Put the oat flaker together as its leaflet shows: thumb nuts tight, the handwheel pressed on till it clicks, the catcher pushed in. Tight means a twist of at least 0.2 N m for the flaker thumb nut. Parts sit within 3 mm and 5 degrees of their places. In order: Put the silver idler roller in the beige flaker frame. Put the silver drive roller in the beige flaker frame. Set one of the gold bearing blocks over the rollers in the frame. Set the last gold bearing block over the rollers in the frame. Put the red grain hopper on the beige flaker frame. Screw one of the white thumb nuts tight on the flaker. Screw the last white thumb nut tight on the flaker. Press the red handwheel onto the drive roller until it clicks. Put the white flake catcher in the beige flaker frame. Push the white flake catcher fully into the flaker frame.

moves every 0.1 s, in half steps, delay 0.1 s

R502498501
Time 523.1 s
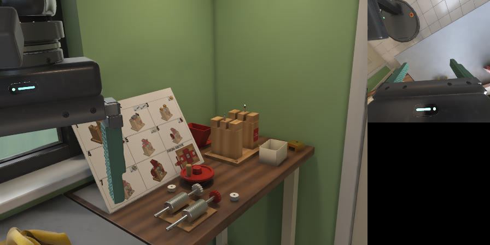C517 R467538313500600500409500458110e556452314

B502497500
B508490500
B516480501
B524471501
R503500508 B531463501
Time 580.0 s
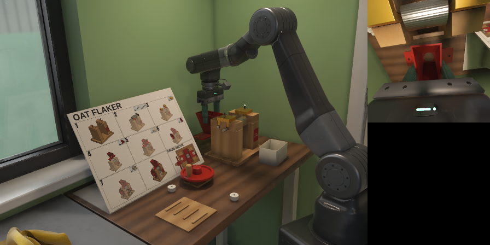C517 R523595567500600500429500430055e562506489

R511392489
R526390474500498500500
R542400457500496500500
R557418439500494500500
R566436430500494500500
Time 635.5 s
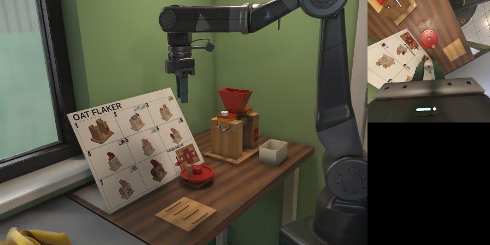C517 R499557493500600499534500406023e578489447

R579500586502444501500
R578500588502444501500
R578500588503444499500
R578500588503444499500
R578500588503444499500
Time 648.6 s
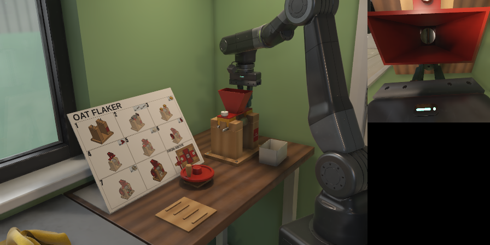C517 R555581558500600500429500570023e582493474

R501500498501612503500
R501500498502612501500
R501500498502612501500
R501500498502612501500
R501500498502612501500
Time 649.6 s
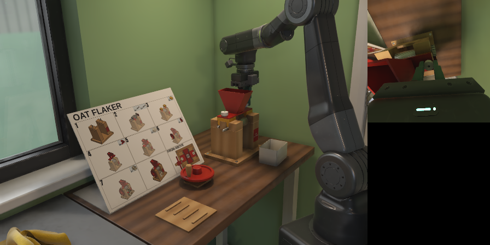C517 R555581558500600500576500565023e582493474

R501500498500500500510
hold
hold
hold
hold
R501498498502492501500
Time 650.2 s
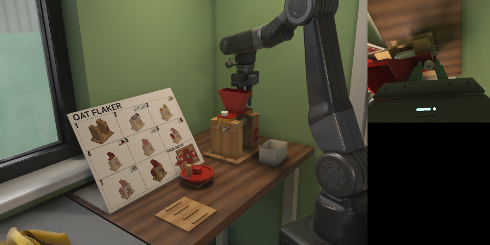C517 R555581558500600500576500565033e582493474

R501498498502454501500
R501498498500412500500
R501498498500392500500
R501498498500388500500
R501498498501388498500
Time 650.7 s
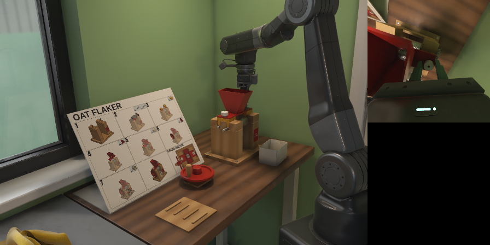C517 R555581558500600500520500598033e582493474

R501500498501390498500
R501500498500390500500
R503498499500388500500
R503498499500388500500
R501498498500388500500
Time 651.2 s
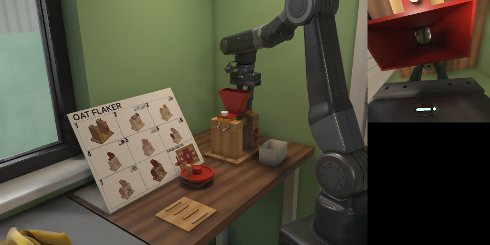C517 R555581558500600501424499565033e582493474

R501498498500390500500
R501498498501390498500
R501498498501388498500
R499500497500388500500
R501500498500390500500
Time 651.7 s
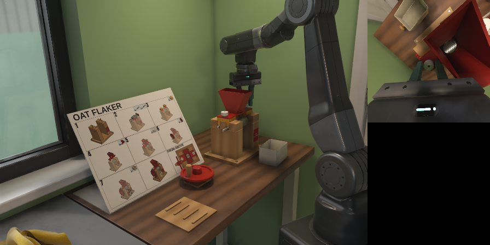C517 R555581558500600500406500466033e582493474

R501498498500390500500
R501498498501388498500
R501498498501388498500
R501498498500388500500
R501498498500388500500
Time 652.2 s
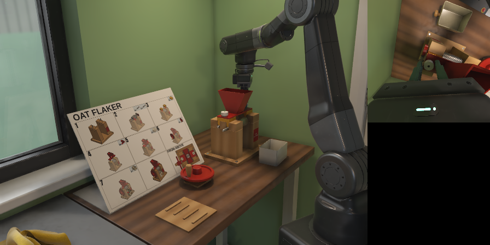C517 R555581558500600500494500400033e582493474

R501500498500390500500
R501500498500390500500
R501498498500388500500
R501498498502388501500
R501498498502390501500
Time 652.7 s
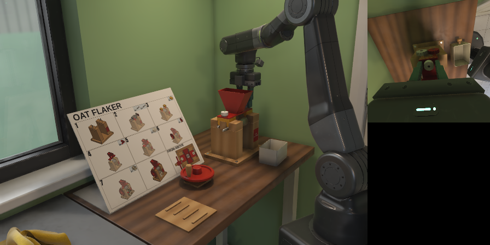C517 R555581558500600500584500446033e582493474

R502498496501398498500
R501498498501436498500
R501500498500476500500
hold
hold
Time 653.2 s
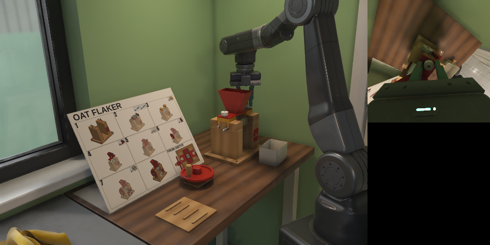C517 R555581558500600500600500493033e582493474

R501498498500502500467
hold
hold
hold
hold
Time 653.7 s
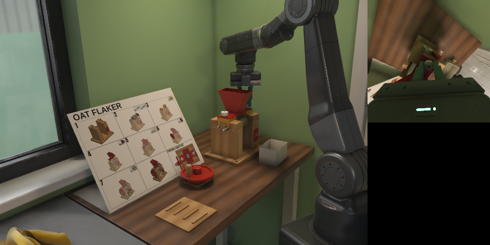C517 R555581558500600500600500492023e582493474

hold
R501498498500508500500
R501498498502546501500
R501498498502588501500
R501498498500608500500
R501498498499610502500
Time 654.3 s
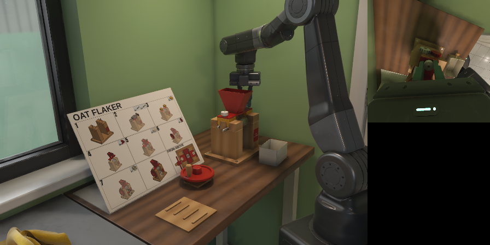C517 R555581558500600500586500449023e582493474

R501498498499610502500
R501498498502612501500
R501498498502612501500
R501498498502612501500
R501498498501612503500
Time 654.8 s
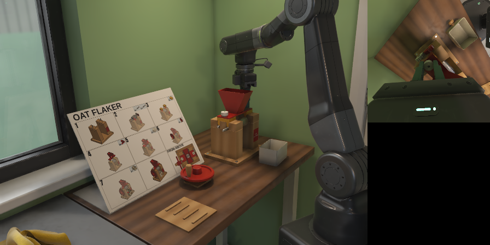C517 R555581558500600500509500400023e582493474

R501498498501612503500
R501498498502610501500
R501498498500610500500
R501498498500612500500
R501500498500612500500
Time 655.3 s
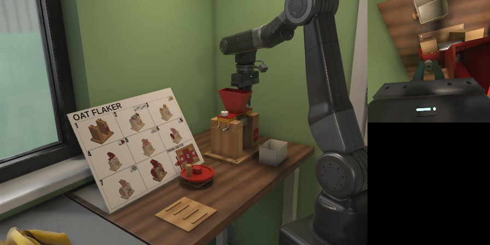C517 R555581558500600500418500443023e582493474

R501500498502612501500
R501500498502612501500
R501500498500610500500
R501500498499610502500
R501500498501612503500
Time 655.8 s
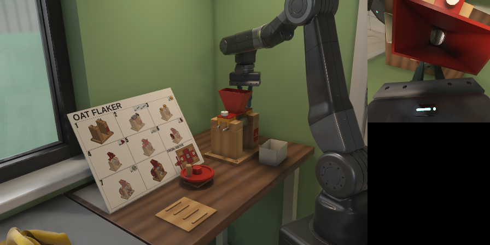C517 R555581558500600500415500553023e582493474

R501500498502612501500
R501500498502612501500
R501500498502612501500
R501500498502610501500
R501500498501610503500
